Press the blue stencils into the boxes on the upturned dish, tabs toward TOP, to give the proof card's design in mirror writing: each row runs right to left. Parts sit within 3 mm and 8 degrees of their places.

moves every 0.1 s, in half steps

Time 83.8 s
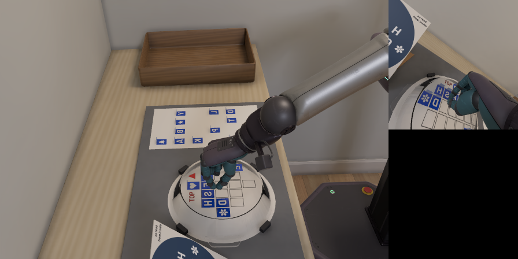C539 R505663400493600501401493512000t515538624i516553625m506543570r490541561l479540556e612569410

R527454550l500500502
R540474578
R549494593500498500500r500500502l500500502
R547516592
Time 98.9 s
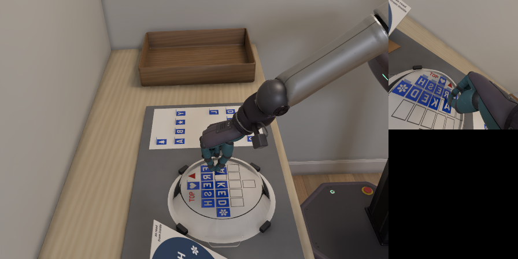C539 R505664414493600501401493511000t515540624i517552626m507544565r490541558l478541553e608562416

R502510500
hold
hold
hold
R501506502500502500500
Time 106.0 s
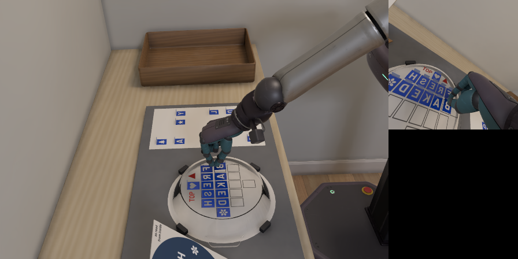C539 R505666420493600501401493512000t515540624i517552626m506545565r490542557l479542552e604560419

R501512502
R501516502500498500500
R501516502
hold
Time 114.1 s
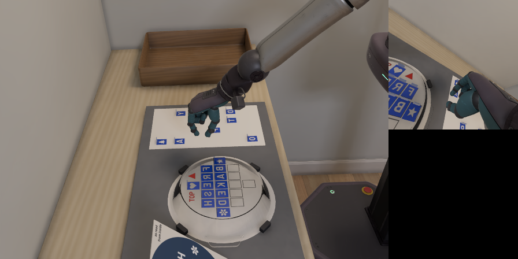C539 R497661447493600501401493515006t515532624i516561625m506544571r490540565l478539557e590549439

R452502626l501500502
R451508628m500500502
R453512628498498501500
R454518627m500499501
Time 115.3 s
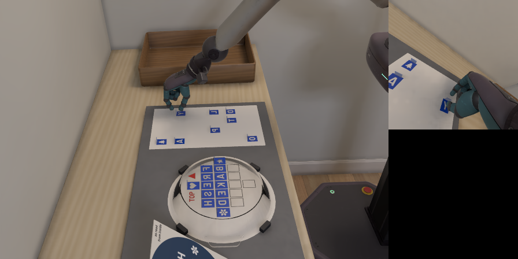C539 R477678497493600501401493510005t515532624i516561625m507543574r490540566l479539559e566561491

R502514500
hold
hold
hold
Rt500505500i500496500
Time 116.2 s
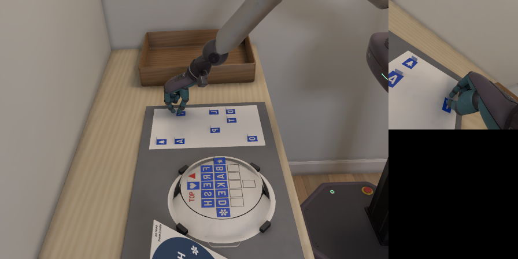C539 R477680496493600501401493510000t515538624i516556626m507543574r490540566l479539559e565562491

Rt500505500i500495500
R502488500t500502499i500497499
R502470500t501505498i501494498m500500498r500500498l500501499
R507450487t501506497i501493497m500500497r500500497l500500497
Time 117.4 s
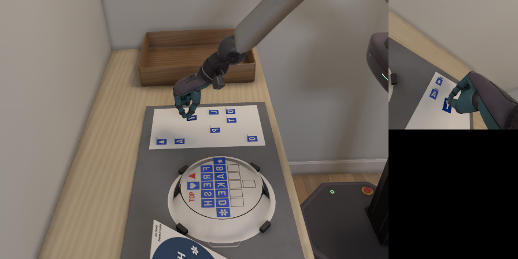C539 R488664466493600501401493510000t515541624i516553625m507544566r490541559l479540553e578548461

R543486379m500501498r500501499l500501499
R545488379
R544490381
R544492381
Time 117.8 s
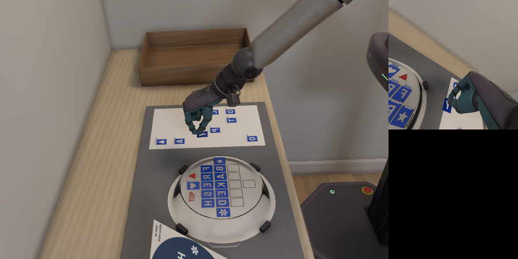C539 R495661445493600501401493511000t515541624i516553625m507545564r490542558l478541552e589550440

R544494381
R543494379
R544496381e584550406
R544498381
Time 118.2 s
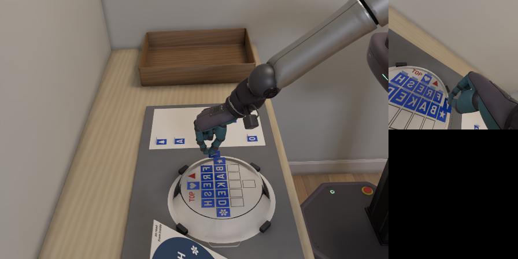C539 R503661424493600501401493511000t515541624i516553625m507545564r490542558l478541552e603556422

R544500381
R541500385500502500500
R540502392
R533508409
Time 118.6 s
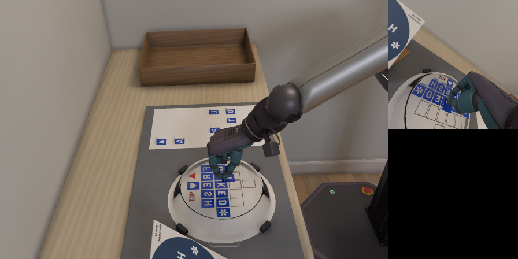C539 R510661403493600501401493512000t515541624i516553625m507545564r490542558l478541552e617566410

R528516431
R518522455
R510524478
R504520493
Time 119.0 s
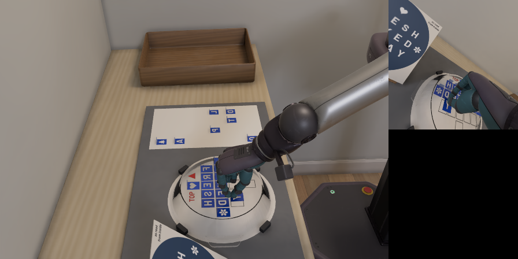C539 R513665393493600501401493512000t515541624i516553625m507545564r490542558l478541552e621573406

hold
hold
hold
R503504503
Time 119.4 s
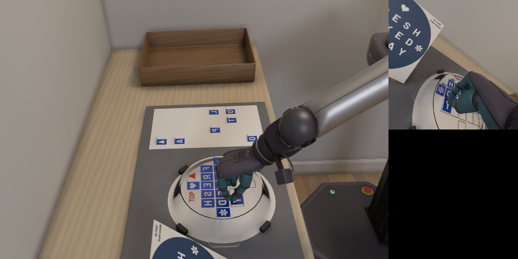C539 R513666393493600501401493512000t515541624i516553625m507545564r490542558l478541552e621574406

R503510503500498500500
R503514505
R503514505
hold
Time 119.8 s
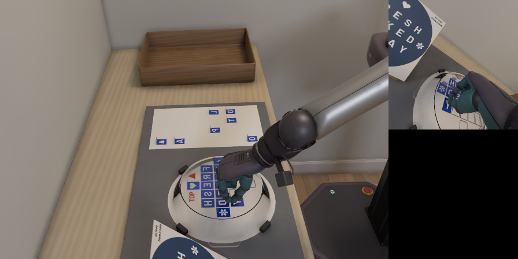C539 R513668393493600501401493511000t515541624i516553625m507545564r490542558l478541552e621574406

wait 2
R501506502t501505499i501495499
Rt500502500i500498500
Rt500499500i500501500
R501502502t500496500i500503499
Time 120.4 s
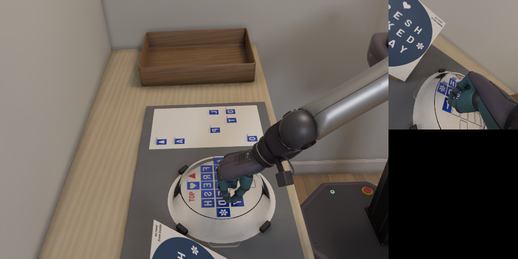C539 R514668393493600501401493511000t515541624i516554626m507545564r490542558l478541552e620574406

R501486502t500494500i499505499
R499468506t500491500i499507499m500501503r500500502l500499503
R487454526t500492500i499505500m500501504
R476454554t500497501m500498507r500499506
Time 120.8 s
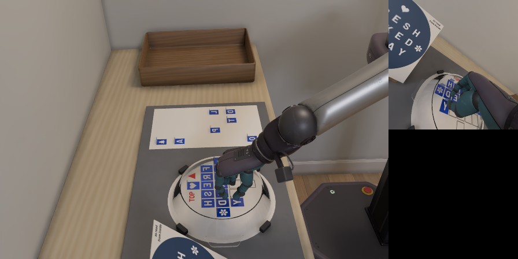C539 R513665394493600501401493511004t515533624i516560625m507545567r490542560l478540554e620572407

R461466583l500500502
R450480601t500501500r500499505
R445492612m499500502r500500502l500500502
R443496613m499500502r500500501
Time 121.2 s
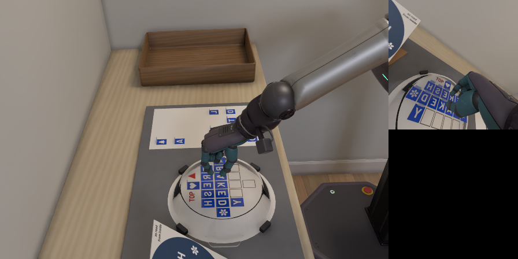C539 R505660409493600501401493511004t515533624i516561625m506543572r490540565l478540556e610563414

R443500613r500500501l500500502
R444502614m500501501
R444508614m500501501l501499502
R444510614
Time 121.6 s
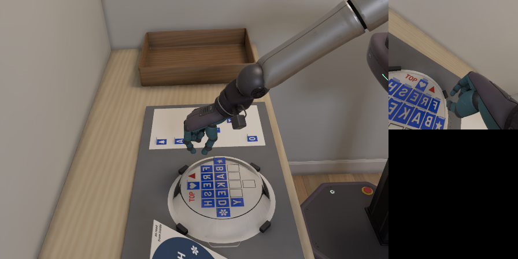C539 R494661429493600501401493511004t515533624i516561625m506543574r490540566l478540559e596557427

R443514611
R445518612498498500500
R445528610
R448536607
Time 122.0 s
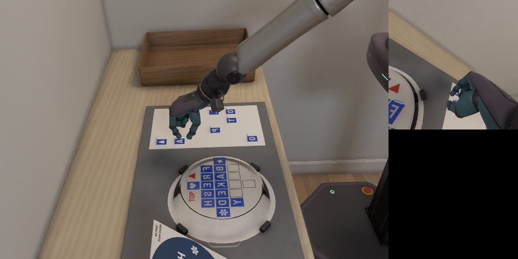C539 R484665448494600501401493511004t515533624i516561625m506544574r490540566l479539559e581556444

R457548588
R469554566
R482554539
R493548519
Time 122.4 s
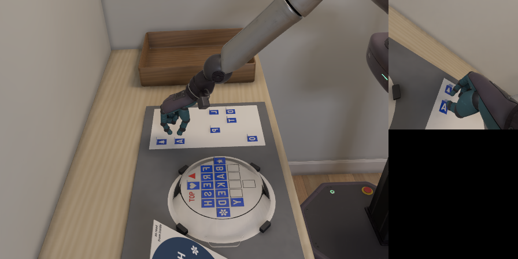C539 R477674461494600501401494510004t515533624i516561625m506544574r490540566l479539559e571562456

R499536506
R501524502
R501512502
hold
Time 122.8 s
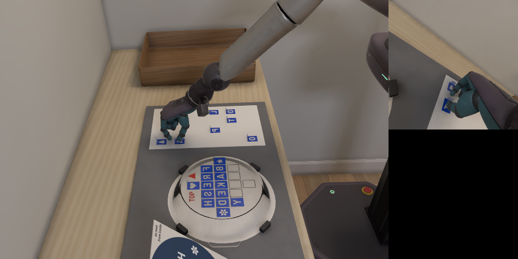C539 R477679462494600501401493510004t515533624i516561625m506544574r490540566l479539559e569566457

hold
hold
Rt500504500i500497500
hold
Rt500504500i500496500
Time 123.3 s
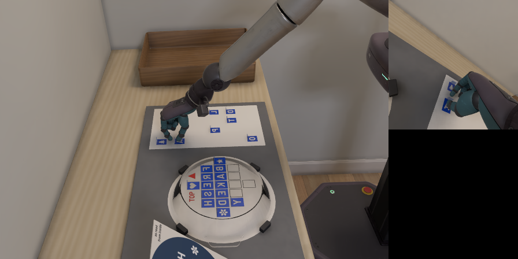C539 R477679462493600501401493510000t515536624i516559625m506544574r490540566l479539559e569566457

Rt500504500i500496500
Rt500504500i500496500
Rt500504500i500496500
R502496500t500501500i500496500
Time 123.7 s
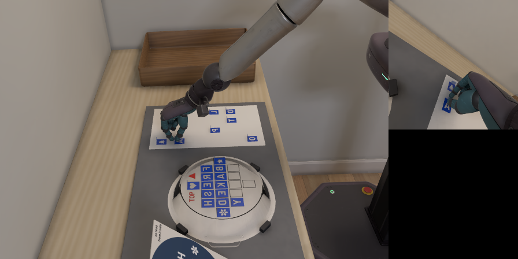C539 R477679462493600501401493510000t515540624i516555626m506544574r490540566l479539559e569566457

R502480500t500501499i500499499
R504460499t501506498i501495498m500500498r500500498l500500499
R512438485t501508498i501495498m500500497r500500497l500500497
R523428467t501506498m500500497
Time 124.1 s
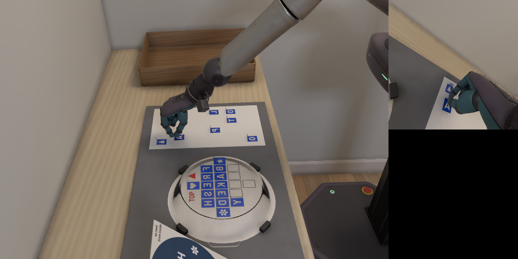C539 R477674461493600501401493510000t515541624i516554625m506544572r490540565l479539558e571562456

R538432438t501506498i501494498m500500497r500500497l501500497
R552444418i501493498m500500497r500500497
R559458404500502500500m500500497r500500497l500501498
R563466398m500500497r500500497l500500498
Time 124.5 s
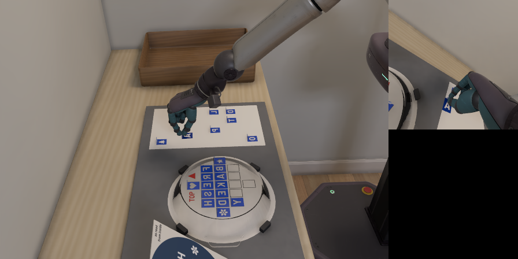C539 R485664448493600501401493511000t515541624i516553625m506544569r490540561l479540555e582555444

R564474394
R564480394m500500497r500501498l500501498
R564486394
R564490394e591530409
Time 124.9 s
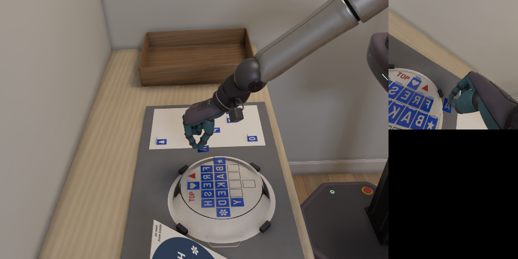C539 R496660429493600500401493511000t515541624i516553625m506544565r491541558l479541553e596555427

R566494393r499501499e594538414
R566498395e592544422
R560502400e582542436
R554506410500502500500e571542448
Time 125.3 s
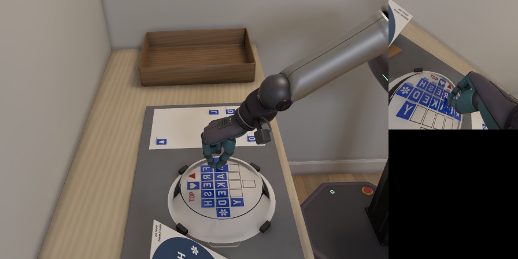C539 R507660410493600501401493511000t515541624i516553625m506544565r490542558l478541552e612562414

R544518431
R533526451
R519528474
R509524490
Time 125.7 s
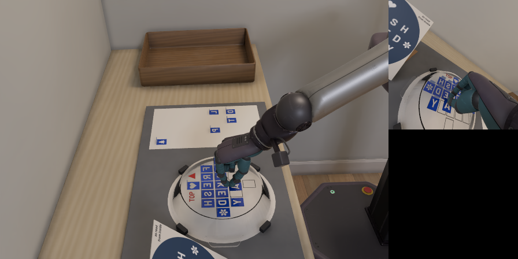C539 R513664400493600501401493512000t515541624i516553625m506544565r490542558l478541552e620568408

R502514499
R501506502
hold
hold
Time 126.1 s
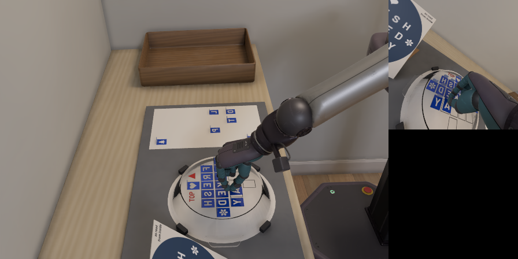C539 R513666400493600501401493512000t515541624i516553625m506544565r490542558l478541552e619570408

hold
R501504502500498500500
R503510503
R503516503
R503516503
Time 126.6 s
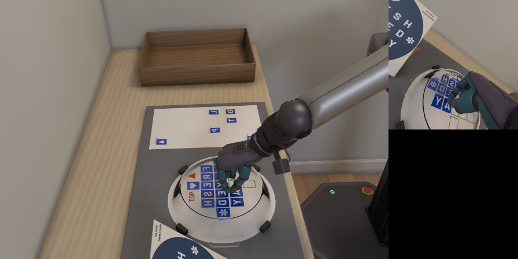C539 R513668400493600501401493511000t515541624i517553625m506544565r490542558l478541552e619570408

R502510500
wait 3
R501506502t501503499i501497499
Rt501500500i500499500
Rt500498500i500502500
R501502502t500495500i499504500
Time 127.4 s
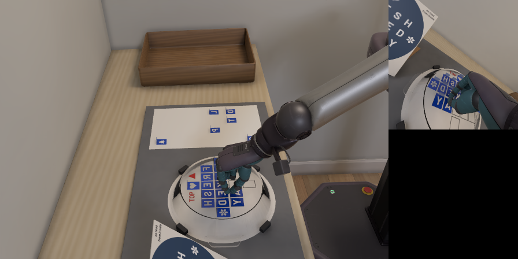C539 R513668400493600501401493511000t514541624i516554626m506544565r490542558l478541552e619571408

R501484502t500492500i499507499m500500502r500500502l500500502
R502466507t501491501m500499505r500499504l500500503
R504456534i499504500m500500504l500499503
R505460569t500498501m500501504r500500504l500500503
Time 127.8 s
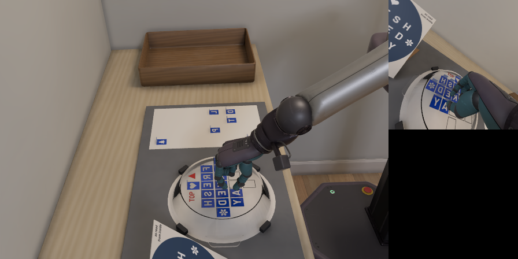C539 R513664401493600501401493511004t515532624i516560625m506543569r490541561l478541555e619567409

R507474605m500501503l500500502
R506486623t500501500r500500502l500500502
R508492632m500500502r500500502
R509496634m500500502
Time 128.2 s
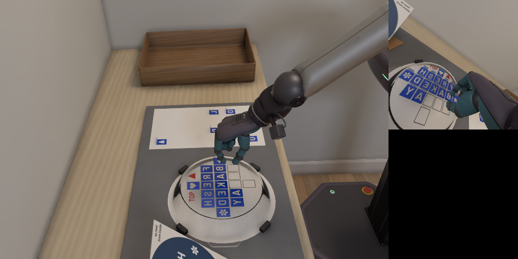C539 R514661420493600501401493511005t515532624i515561625m506544572r490541564l478540558e612554419

R509500634l501500501
R509502636m500499501r500499501
R507504636500498500500l501499501
R507504636
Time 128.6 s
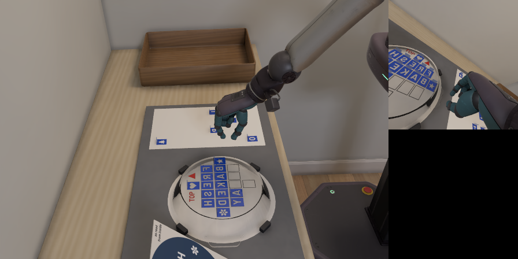C539 R515662444493600501401493511004t515533624i515561625m506543574r490540566l479540559e600542437

R507508634
R507510634
R509514634
R509518634
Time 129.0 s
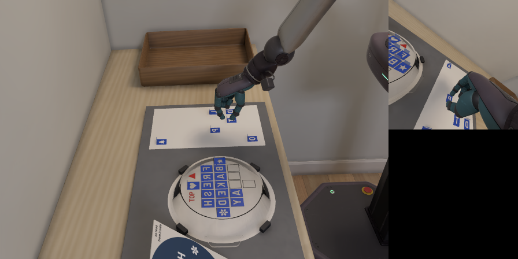C539 R516664467493600501401493510004t515533624i516561625m506543574r490540566l479539559e589537460

R508524632
R507532628
R507542611
R506548590
